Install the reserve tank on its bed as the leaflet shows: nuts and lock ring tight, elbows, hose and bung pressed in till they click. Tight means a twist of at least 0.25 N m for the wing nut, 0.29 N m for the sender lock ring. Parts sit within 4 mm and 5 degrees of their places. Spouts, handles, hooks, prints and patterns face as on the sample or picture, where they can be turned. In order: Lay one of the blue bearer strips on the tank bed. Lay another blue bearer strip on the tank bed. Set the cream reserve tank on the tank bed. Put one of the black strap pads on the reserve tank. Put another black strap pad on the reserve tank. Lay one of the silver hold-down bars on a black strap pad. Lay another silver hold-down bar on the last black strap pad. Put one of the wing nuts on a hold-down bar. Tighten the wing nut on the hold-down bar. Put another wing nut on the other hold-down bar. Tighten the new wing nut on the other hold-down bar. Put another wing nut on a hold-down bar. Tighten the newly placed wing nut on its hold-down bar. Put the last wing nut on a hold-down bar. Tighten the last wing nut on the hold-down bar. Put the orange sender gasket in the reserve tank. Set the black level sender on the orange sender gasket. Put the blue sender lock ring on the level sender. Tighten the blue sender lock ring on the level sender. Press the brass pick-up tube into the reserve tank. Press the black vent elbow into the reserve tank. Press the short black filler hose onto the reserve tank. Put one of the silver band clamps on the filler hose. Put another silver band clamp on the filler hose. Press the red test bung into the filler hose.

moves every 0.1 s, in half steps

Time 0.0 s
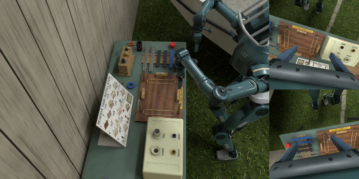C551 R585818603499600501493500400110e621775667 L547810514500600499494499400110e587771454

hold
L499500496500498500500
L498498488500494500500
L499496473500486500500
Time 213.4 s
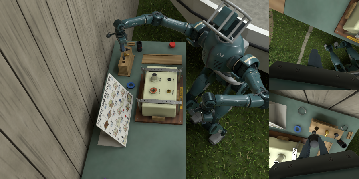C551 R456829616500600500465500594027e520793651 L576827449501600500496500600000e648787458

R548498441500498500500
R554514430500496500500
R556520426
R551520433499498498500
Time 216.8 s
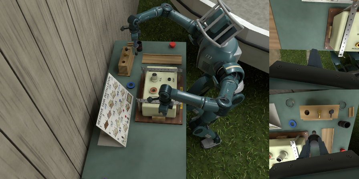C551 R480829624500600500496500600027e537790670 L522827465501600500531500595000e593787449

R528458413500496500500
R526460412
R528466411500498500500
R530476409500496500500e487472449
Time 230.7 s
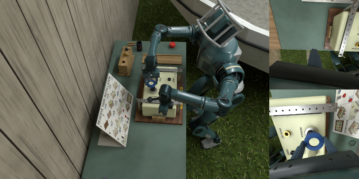C551 R505844540499600501400499493060e524793613 L522827465501600500531500595000e593787449

R519504479499486498500
R509502492
hold
hold
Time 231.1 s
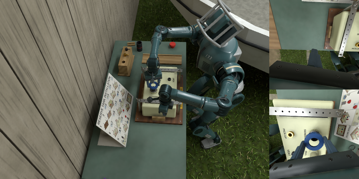C551 R508845538500600500401500486060e524794611 L522827466501600500531500595000e593787449

hold
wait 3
R499504498
R499510498501500502500
R500516500
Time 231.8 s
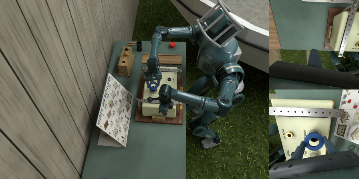C551 R507846538499600501401499487060e524794611 L522827465501600500531500595000e593787449

R502518499
R500518500
R500520500
R500522500
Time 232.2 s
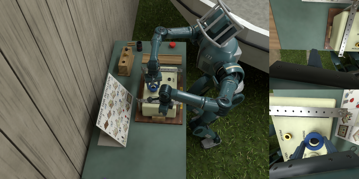C551 R508851538499600501401499486060e524796611 L522827465501600500531500595000e593787449

R500524500
R500524500
R500522500
R500514500
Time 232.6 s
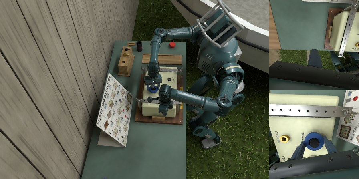C551 R507855538499600501401499487060e523799611 L522827465501600500531500595000e593787449

R500508500
hold
hold
R500502500500542500500
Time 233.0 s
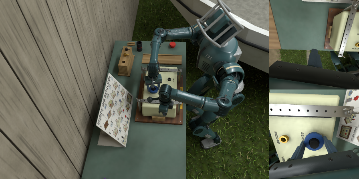C551 R507856538499600501401499490060e523799611 L522827466501600500531500595000e593787449

R500502500500586500500
R500502500500602500500
R500502500500604500500
R500502500500604500500e504482502
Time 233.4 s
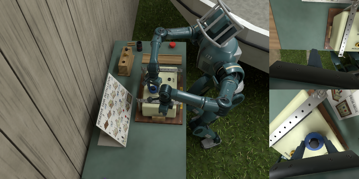C551 R507856538500600501420499560060e524798611 L522827465501600500531500595000e593787449

R500502500500604500500
R500500500500604500500
R500500500500606500500
R500500500500604500500
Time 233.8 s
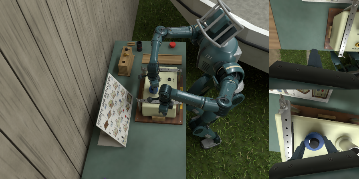C551 R507856538500600500485500599060e524795610 L522827465501600500531500595000e593787449

R500500500500604500500
R500500500500604500500
R500500500500604500500
R500500500501606502500
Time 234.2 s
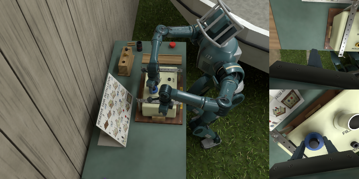C551 R507856538500600500558500582060e525792610 L522827465501600500531500595000e593787449

R500500500501600502500
R500500500500574500500
R500502500500544500500
R500502500500520500500
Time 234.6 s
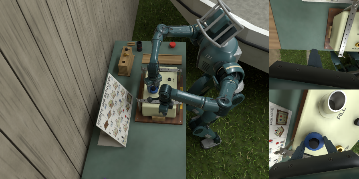C551 R507856538499600500589500546060e526790609 L522827465501600500531500595000e593787449

hold
hold
R500502500500500500513
hold
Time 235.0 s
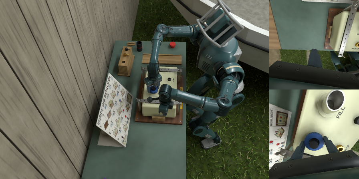C551 R507856538499600500589500545067e526790609 L522827465501600500531500595000e593787449

hold
hold
R500500500500492500500
R500500500500454500500
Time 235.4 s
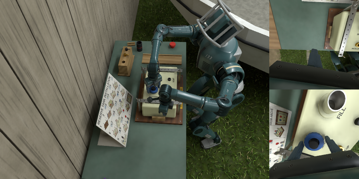C551 R508856538499600500586500551073e526790609 L522827465501600500531500595000e593787449

R500500500500414500500
R500500500500394500500
R500500500500390500500
R500500500500390500500
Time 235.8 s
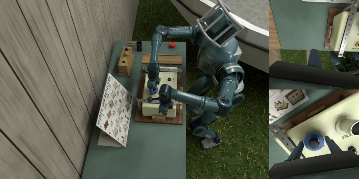C551 R508856538499600500527500596073e525793610 L522827465501600500531500595000e593787449

R500500500500390500500
R498500501500390500500
R500500500500390500500
R500500500500388500500
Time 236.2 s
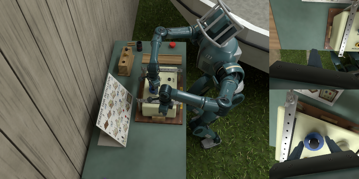C551 R507856538499600501448499586073e524796611 L522827465501600500531500595000e593787449

R502500499500388500500
R500500500500390500500
R500500500500390500500
R500500500500390500500e500502503
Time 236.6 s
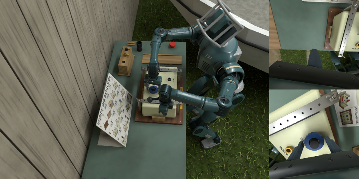C551 R508856538499600501402499521073e523799611 L522827465501600500531500595000e593787449

R500500500500390500500
R500500500500390500500
R500500500500390500500
R500500500500390500500
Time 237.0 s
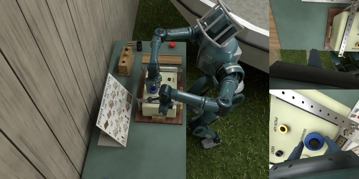C551 R508856538499600500418499443073e523800611 L522827465501600500531500595000e593787449

R500500500500390500500
R500500500502390499500
R500500500500390500500
R500500500500390500500
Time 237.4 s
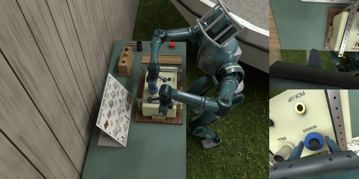C551 R508856538499600500485500401073e523802611 L522827465501600500531500595000e593787449

R500500500500390500500
R500500500500390500500
R500500500500394500500
R500500500500420500500
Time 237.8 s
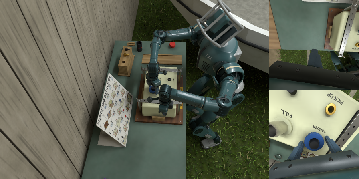C551 R508856538499600500558501419073e522803611 L522827465501600500531500595000e593787449

R499500498500448500500
R500500500500474500500
R500500500
hold
R500500500500502500460
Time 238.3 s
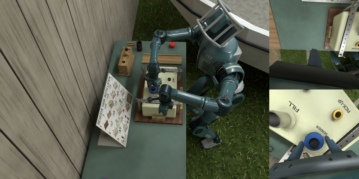C551 R507856538499600500571501430073e522804611 L522827465501600500531500595000e593787449

R500500500500500500460
R500500500500500500460
hold
R500500500500500500460
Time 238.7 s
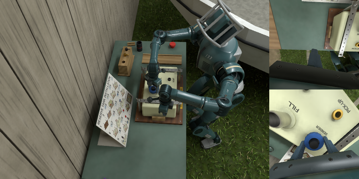C551 R507856538499600500571501430061e522804611 L522827465501600500531500595000e593787449

R500500500500500500490
R500500500500508500490
R500500500500542500490
R500500500500580500500
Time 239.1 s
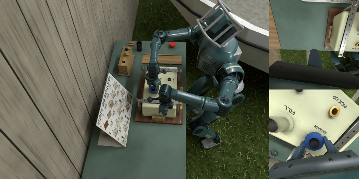C551 R507856538499600500555501416061e522804611 L522827465501600500531500595000e593787449

R500500500500600500500
R500500500500604500500e502488499
R500500500500604500500
R500500500500604500500
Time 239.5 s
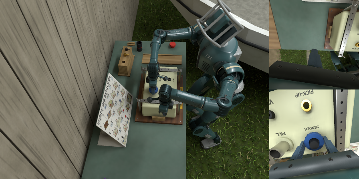C551 R507856538499600500482500402061e523802611 L522827465501600500531500595000e593787449

R500500500500602500500
R500500500500602500500
R500500500500604500500
R500500500500604500500
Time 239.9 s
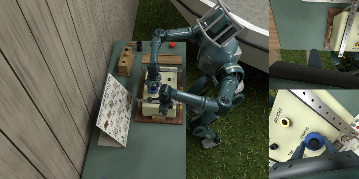C551 R507856538499600500419499441061e523801611 L522827465501600500531500595000e593787449

R500500500500604500500
R500500500500604500500
R500500500500604500500
R500500500500604500500e503486500
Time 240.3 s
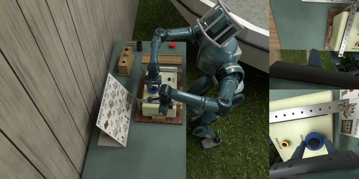C551 R507856538499600501401499513061e523800611 L522827465501600500531500595000e593787449

R500498500500602500500
R500498500500604500500
R500498500500604500500
R500498500500604500500
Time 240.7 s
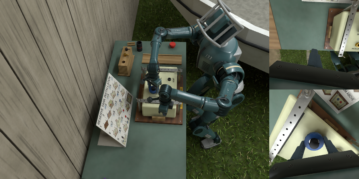C551 R507857538499600501438499578061e524797611 L522827465501600500531500595000e593787449

R500498500500604500500
R500498500500604500500
R500498500500602500500
R500498500500602500500
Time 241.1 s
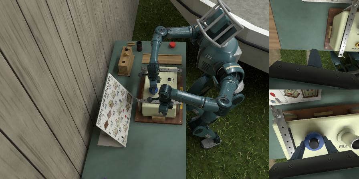C551 R507857538500600500509500600061e524795610 L522827465501600500531500595000e593787449

R500498500500604500500e505482496
R500498500500604500500
R500498500500604500500
R500498500500598500500
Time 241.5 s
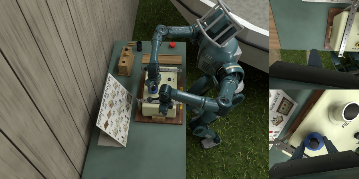C551 R507857538500600500575500566061e525792610 L522827465501600500531500595000e593787449

R500500500500572500500
R500500500500544500500
R500500500500520500500
hold
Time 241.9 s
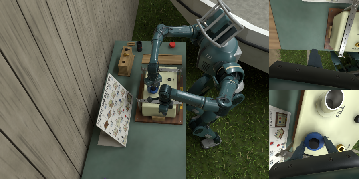C551 R507857538500600500591500542061e525791610 L522827465501600500531500595000e593787449

hold
R500500500500500500512
hold
hold
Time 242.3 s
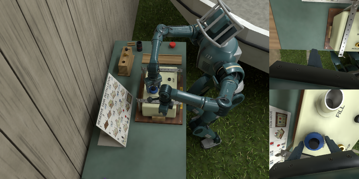C551 R507857538500600500591500542073e525791610 L522827465501600500531500595000e593787449

hold
R500502500500492500500
R500502500500458500500
R500500500500420500500
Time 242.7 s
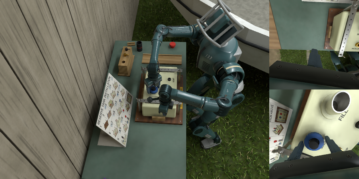C551 R508857538500600500580500560073e525791610 L522827465501600500531500595000e593787449

R500500500500402500500
R500500500500398500500
R500500500500398500500
R500500500500398500500
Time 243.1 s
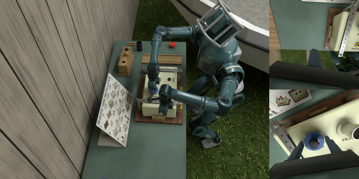C551 R508857538500600500518500598073e524794610 L522827465501600500531500595000e593787449

R500500500500398500500
R500500500500398500500
R500500500498396501500
R500500500500396500500
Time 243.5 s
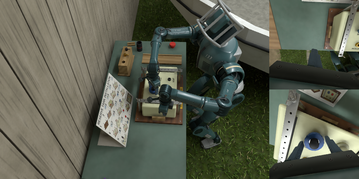C551 R507857538499600500445500583073e524797611 L522827465501600500531500595000e593787449

R500500500500398500500
R500500500500398500500
R500500500500398500500
R500500500500398500500
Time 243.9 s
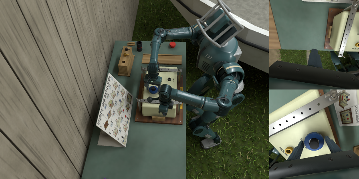C551 R507857538499600501403499523073e523799611 L522827465501600500531500595000e593787449

R500500500500398500500
R500500500500398500500e500500500
R500500500500396500500
R500500500500398500500
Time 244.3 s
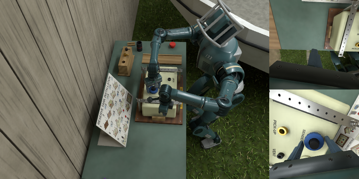C551 R507857538499600500414499449073e523800611 L522827465501600500531500595000e593787449

R500500500500398500500
R500500500500398500500
R500500500500398500500
R500500500500398500500
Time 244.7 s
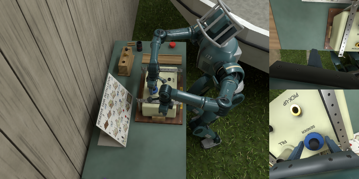C551 R507857538499600500472500404073e523802611 L522827465501600500531500595000e593787449

R500500500500398500500
R500500500500396500500
R500500500500396500500
R500500500500402500500
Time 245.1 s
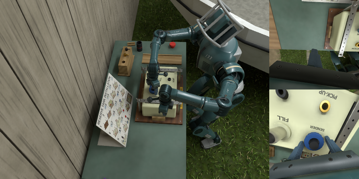C551 R508857538499600500546500411073e523803611 L522827465501600500531500595000e593787449

R500500500500426500500
R500500500500452500500
R500500500500476500500
hold
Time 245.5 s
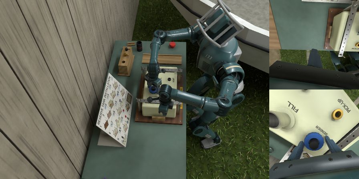C551 R508857538499600500571500429073e522804611 L522827465501600500531500595000e593787449

hold
R500500500500500500460
R500500500500500500460
R500500500500500500460
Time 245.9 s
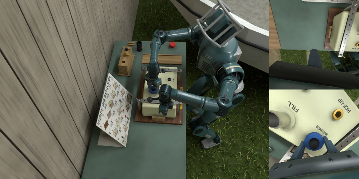C551 R507857538499600500571500429061e522804611 L522827465501600500531500595000e593787449

R500500500500500500490
R500500500500506500490
R500500500500542500490
R500500500500580500500
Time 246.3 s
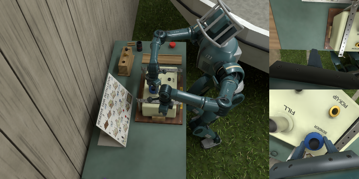C551 R507857538499600500555500416061e522804611 L522827465501600500531500595000e593787449

R500500500500600500500
R500500500502602499500
R500500500502602499500e503488500
R500500500500604500500
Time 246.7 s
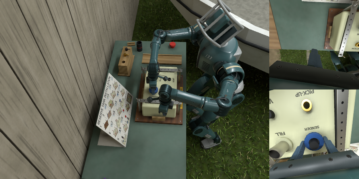C551 R507857538499600500483500402061e523803611 L522827465501600500531500595000e593787449

R500500500500604500500
R500500500500602500500
R500500500500602500500
R500500500500604500500
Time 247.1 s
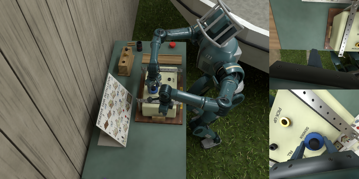C551 R507857538499600500420499440061e523801611 L522827465501600500531500595000e593787449

R500500500500604500500
R500500500500602500500
R500500500500602500500
R500498500500604500500
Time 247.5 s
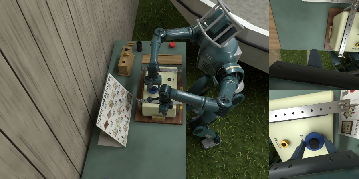C551 R507857538499600500401499512061e523800611 L522827465501600500531500595000e593787449

R500498500500604500500
R500498500500604500500e503484497
R500498500500602500500
R500498500500602500500
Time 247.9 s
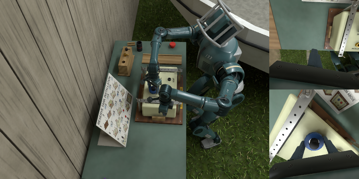C551 R507857538499600501436499577061e524797611 L522827465501600500531500595000e593787449

R500498500500604500500
R500498500500604500500
R500498500500604500500
R500498500500598500500
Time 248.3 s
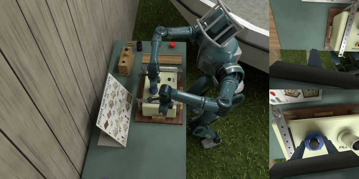C551 R507857538499600501507499600061e524795610 L522827465501600500531500595000e593787449

R500500500500572500500
R500504500500542500500
R500504500500520500500
hold
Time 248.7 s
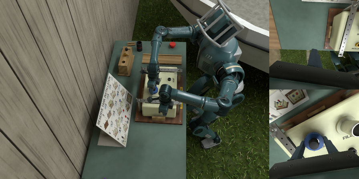C551 R507857538499600501535500594061e524794610 L522827466501600500531500595000e593787449

hold
R500504500500518500500
R500504500500540500500
R500504500500548500500
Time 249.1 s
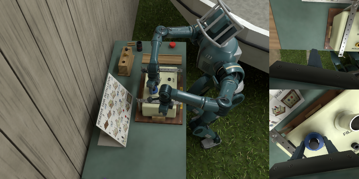C551 R507857538499600501552500585061e524794610 L522827465501600500531500595000e593787449

R500504500500548500500
R500504500500540500500
R500504500500532500500
R500504500500522500500
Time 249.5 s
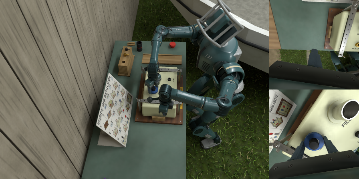C551 R507857538500600500573500568061e525793610 L522827465501600500531500595000e593787449

R500504500500516500500
R500504500500510500500
hold
hold
R500500500500500500500
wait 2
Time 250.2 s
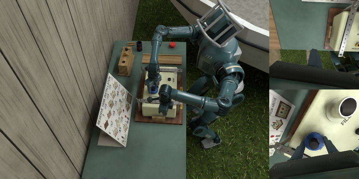C551 R507857538499600500576500565061e525793610 L522827465501600500531500595000e593787449

hold
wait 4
R500500500500500500512
hold
hold
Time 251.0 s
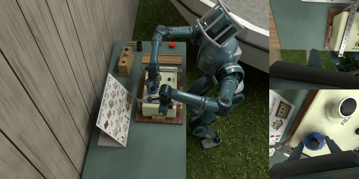C551 R507857538499600501576500565073e525793610 L522827465501600500531500595000e593787449

hold
R500498500
R500490500500502500500
R500476500
R498454501
